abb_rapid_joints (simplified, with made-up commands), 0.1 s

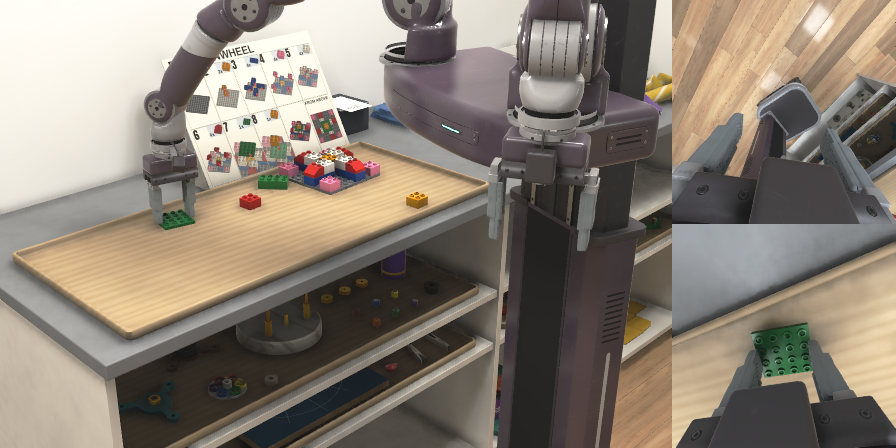R joints 42 71 36 37 1 36 41, 421 -512 26, 1 0 -100, -99 -12 -1, 57. L joints 49 4 19 145 1 10 -5, 188 336 280, 1 1 -100, 71 -71 0, 94. Torso joints 829. Base. Camera 837 1161 742, -38 -83 -40, -91 42 -1
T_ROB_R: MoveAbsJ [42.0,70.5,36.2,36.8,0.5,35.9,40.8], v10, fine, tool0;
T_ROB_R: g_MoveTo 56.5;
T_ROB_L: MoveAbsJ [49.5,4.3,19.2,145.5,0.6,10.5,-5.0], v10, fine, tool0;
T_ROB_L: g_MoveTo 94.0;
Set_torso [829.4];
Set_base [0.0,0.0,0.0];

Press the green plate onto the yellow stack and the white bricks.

T_ROB_R: MoveAbsJ [42.1,68.8,36.8,37.8,0.5,36.0,40.7], v80, fine, tool0;
T_ROB_R: g_MoveTo 46.6;
T_ROB_L: MoveAbsJ [49.5,4.3,19.2,145.5,0.6,10.5,-5.1], v10, fine, tool0;
Set_base [-0.2,0.0,0.0];
